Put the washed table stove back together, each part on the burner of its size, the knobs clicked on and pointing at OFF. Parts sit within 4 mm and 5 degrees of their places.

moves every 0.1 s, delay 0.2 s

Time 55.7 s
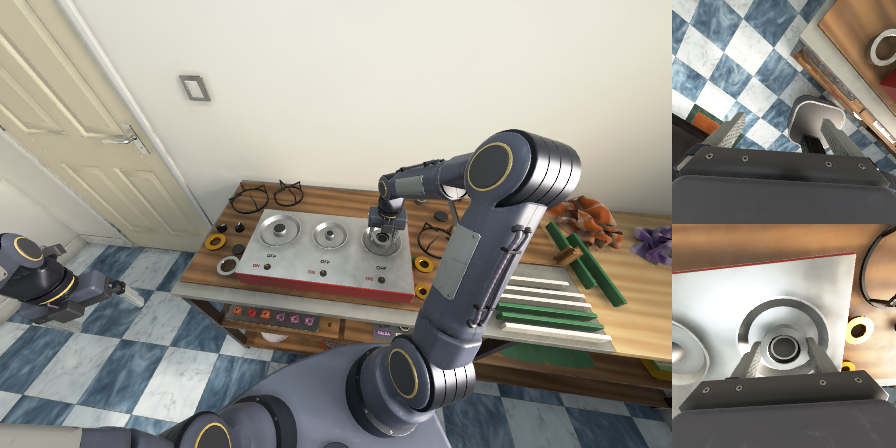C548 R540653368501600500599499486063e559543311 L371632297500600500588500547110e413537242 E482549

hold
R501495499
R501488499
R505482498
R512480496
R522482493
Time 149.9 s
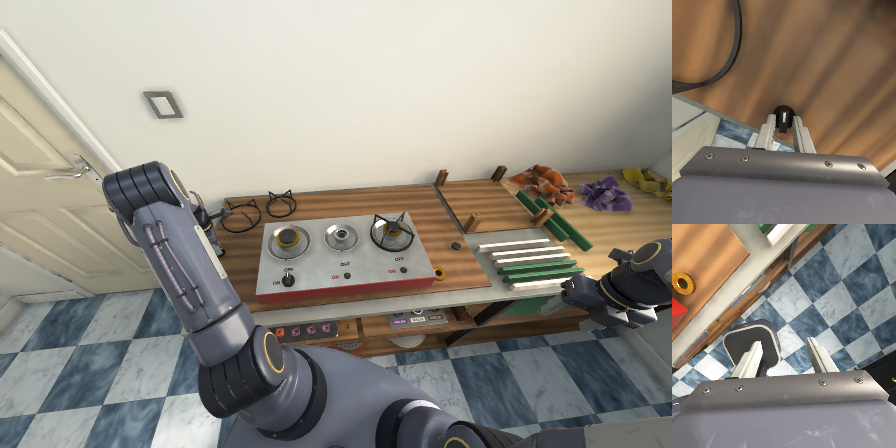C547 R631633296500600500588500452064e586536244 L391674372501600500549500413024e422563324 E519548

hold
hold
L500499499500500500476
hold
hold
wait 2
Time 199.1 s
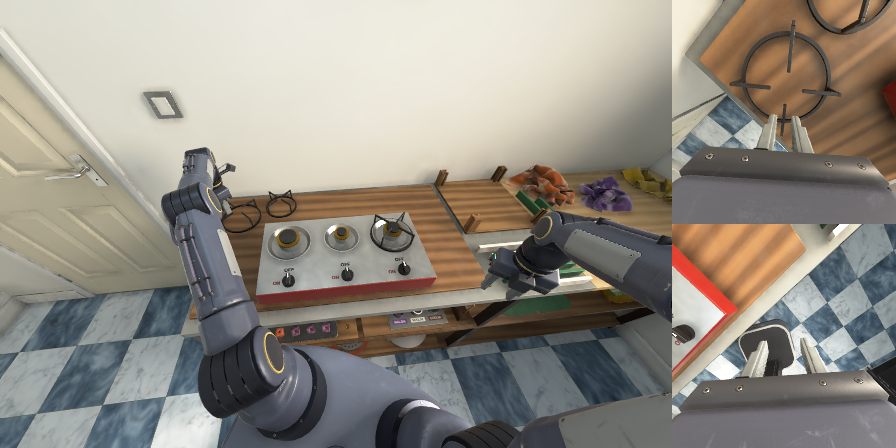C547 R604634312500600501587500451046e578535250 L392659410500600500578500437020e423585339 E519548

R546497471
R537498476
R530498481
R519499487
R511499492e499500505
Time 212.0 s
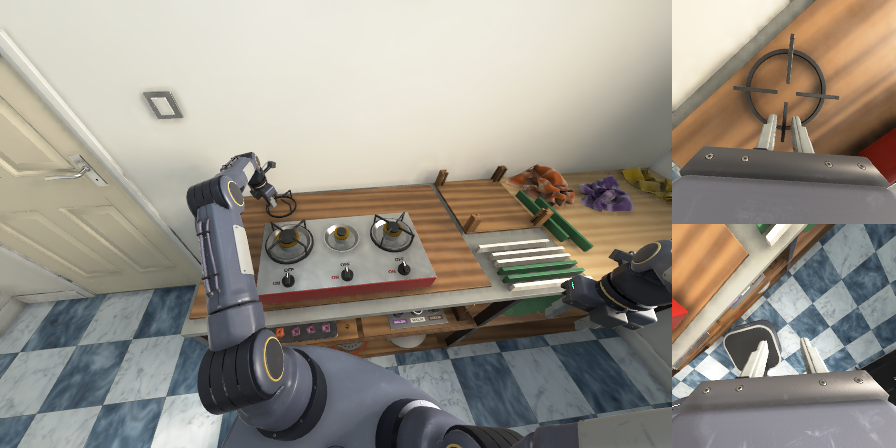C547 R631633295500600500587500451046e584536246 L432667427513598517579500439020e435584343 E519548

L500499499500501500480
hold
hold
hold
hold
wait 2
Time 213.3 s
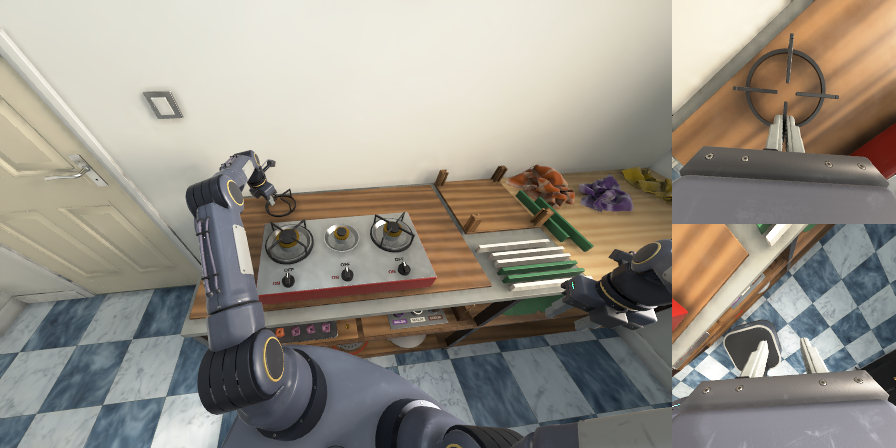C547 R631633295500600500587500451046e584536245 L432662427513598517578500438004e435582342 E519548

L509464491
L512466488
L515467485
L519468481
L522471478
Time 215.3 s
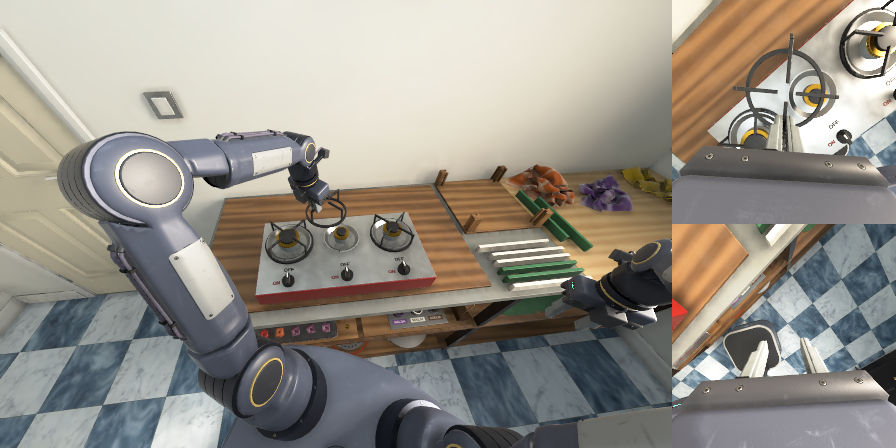C547 R631633296500600500587500451046e583536246 L488623374513598517578500437004e444538301 E519548

L518511482
R499499499 L511512488
L505509494
L501506497
hold
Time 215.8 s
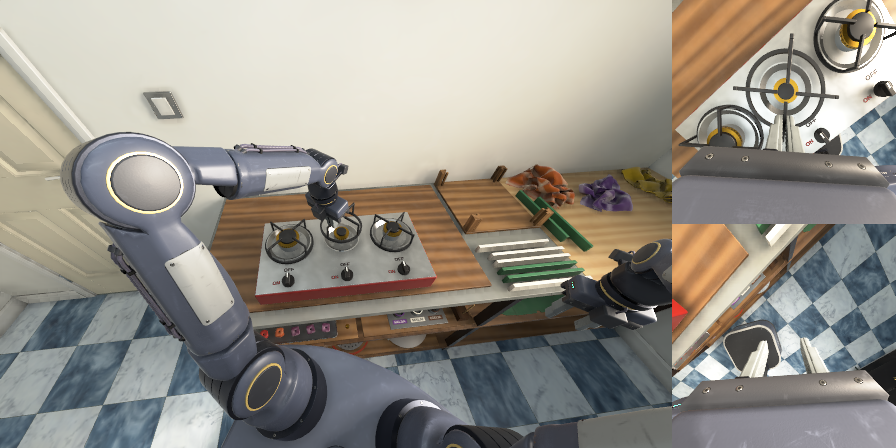C547 R631633296500600500587500451046e583536246 L499628364513598517578500437004e446537300 E519548

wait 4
L499499500
hold
hold
L499498500
hold
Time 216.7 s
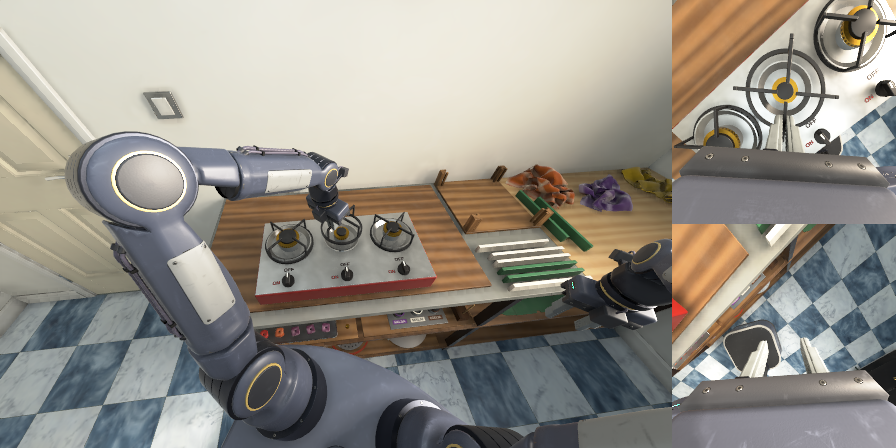C547 R631633296500600500587500451046e583536246 L499630364513598517578500437004e446537300 E519548

hold
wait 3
L500508499
L501517500
L500523500
L500522499
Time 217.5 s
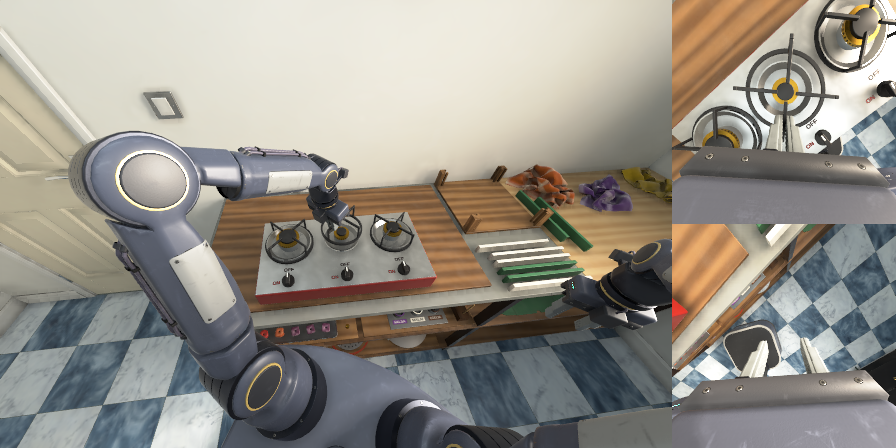C547 R631633296500600500587500451046e583536246 L499632365513598517578500437004e447538301 E519548

L499517499
L499512499
L500509499
L500508499
L499506499
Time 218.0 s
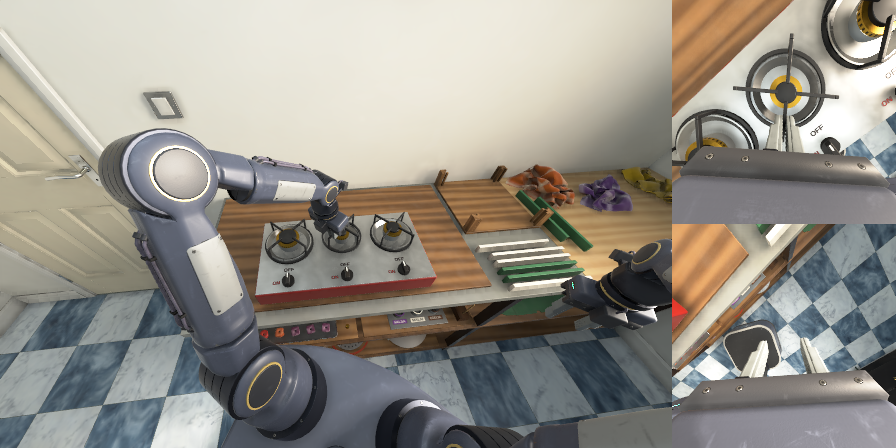C547 R631633296500600500587500451046e583536246 L499642365513598517578500437004e449539306 E519548

L499504499
L499502499
L499501499
hold
hold
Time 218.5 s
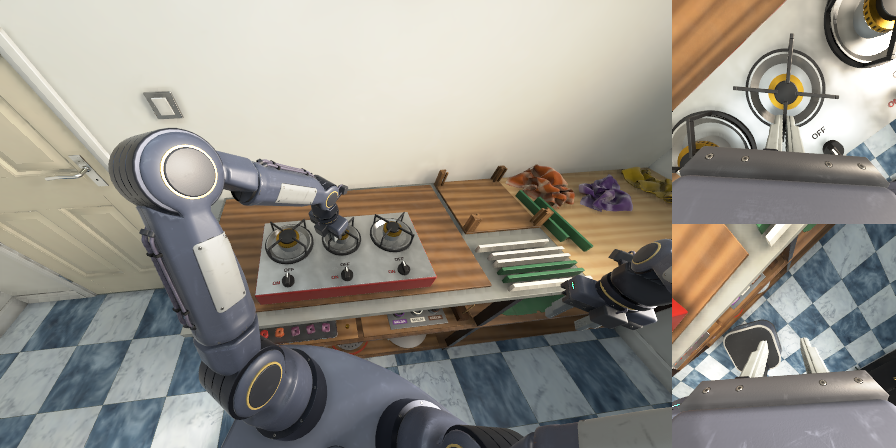C547 R631633296500600500587500451046e583536246 L499645365513598517578500437004e451540308 E519548

L500500500500500500512
hold
hold
L499500499
hold
hold
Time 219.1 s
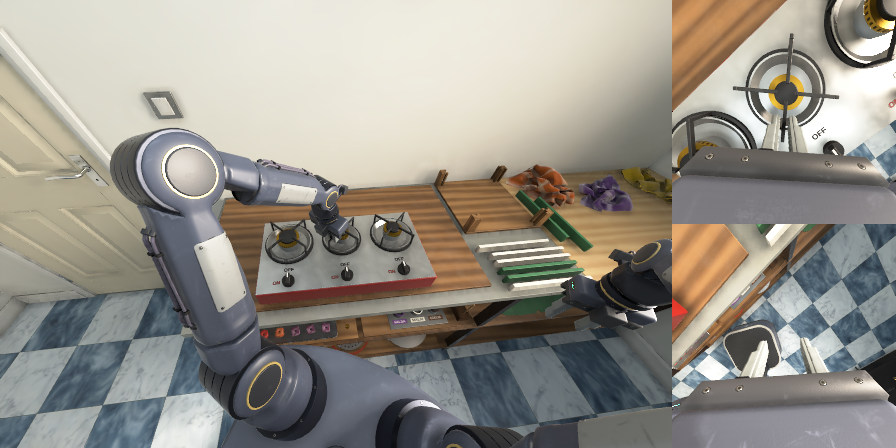C547 R631633296500600500587500451046e583536246 L499645365513598517578500437016e451540308 E519548

L499495499
L500489499
L497482498
L491478497
L481480496
L469486493
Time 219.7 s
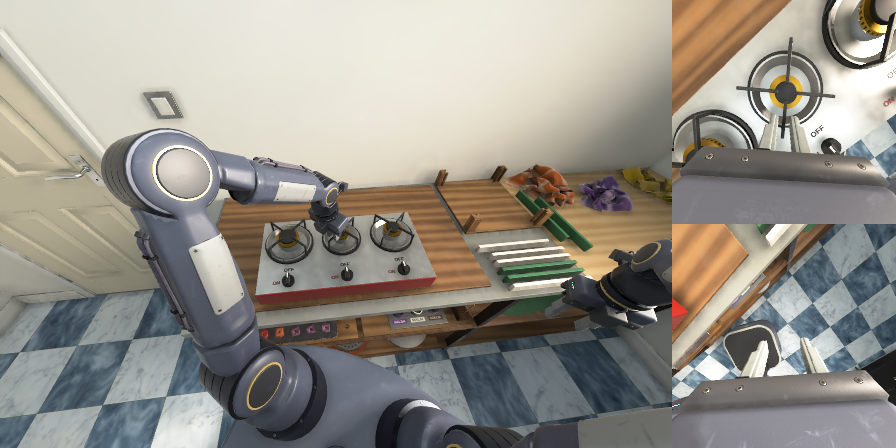C547 R631633296500600500587500451046e583536246 L498642365513598517578500437016e449539306 E519548

L459493491
L452496490
L449497489
L447498488
L447498488
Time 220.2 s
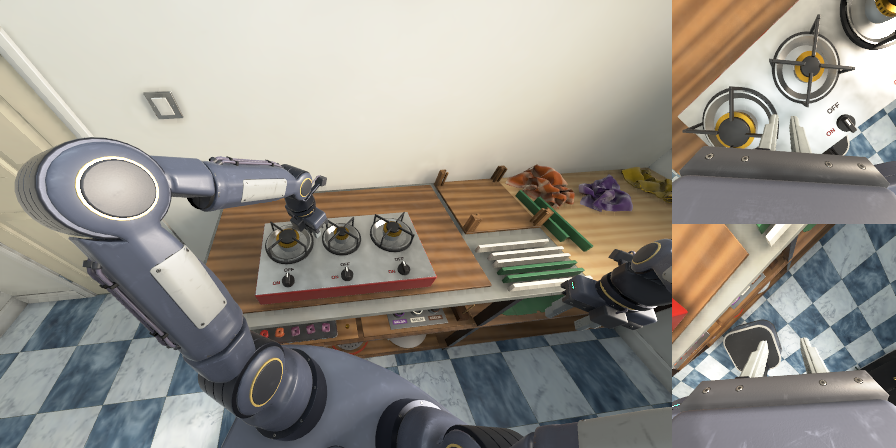C547 R631633296500600500587500451046e583536246 L482635361513598517578500437016e439537294 E519548

L448498489
L448498489
L447498488
L449498488
L448497489
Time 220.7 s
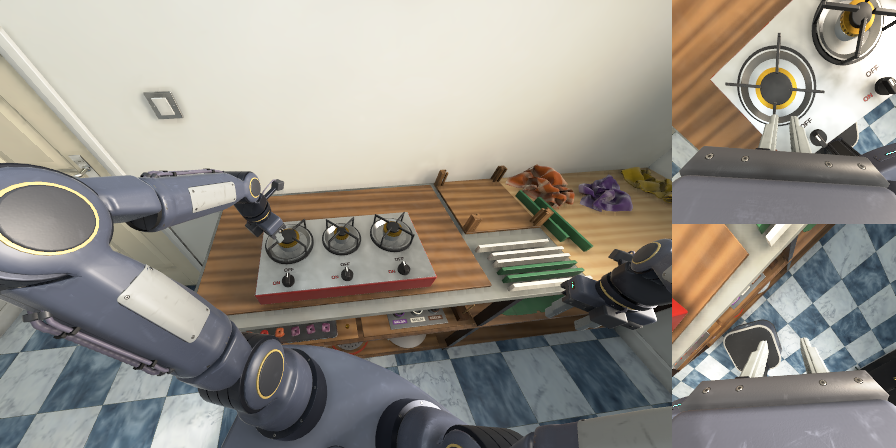C547 R631633296500600500587500451046e584536246 L451634355514598517578500437016e433535279 E519548

L449498489
L450498489
L455498489
L464498492
L475499494
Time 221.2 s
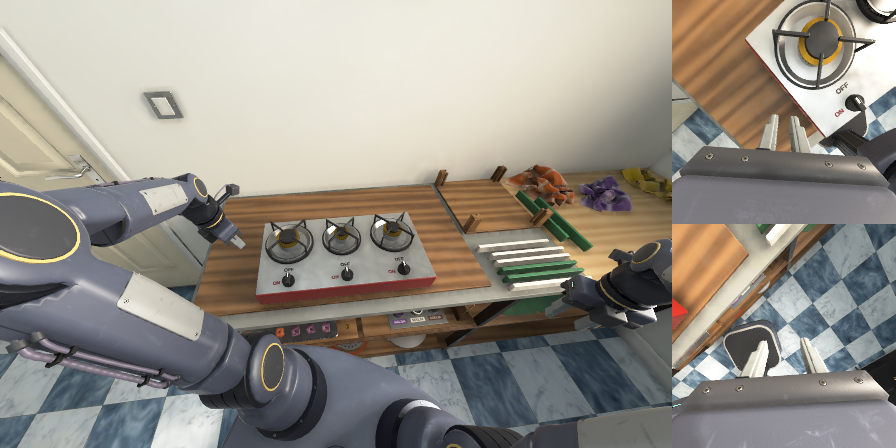C547 R631633296500600500587500451046e584536246 L427633350514598517578500437016e433535275 E519548

L485499496
L493499498
hold
hold
hold
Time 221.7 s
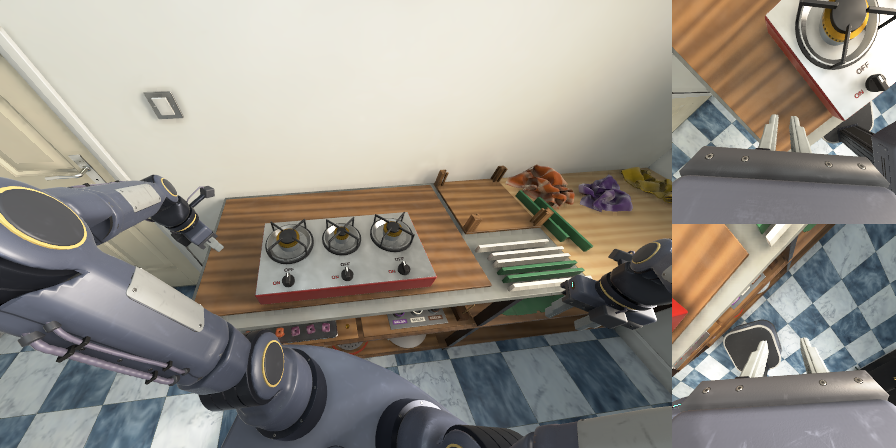C547 R631633296500600500587500451046e584536246 L415633348513598517578500437016e433535276 E519548

hold
hold
hold
hold
hold
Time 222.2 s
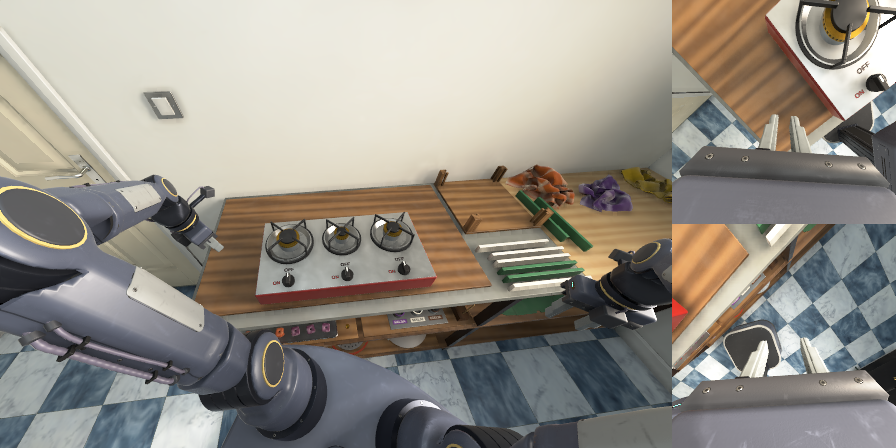C547 R631633296500600500587500451046e584536246 L415633348513598517578500437016e433535276 E519548

hold
hold
hold
hold
hold
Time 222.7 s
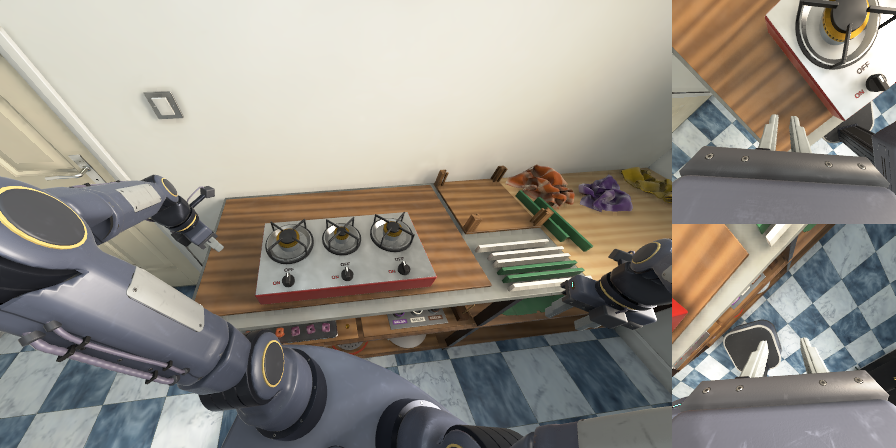C547 R631633296500600500587500451046e584536246 L415633348513598517578500437016e433535276 E519548

done
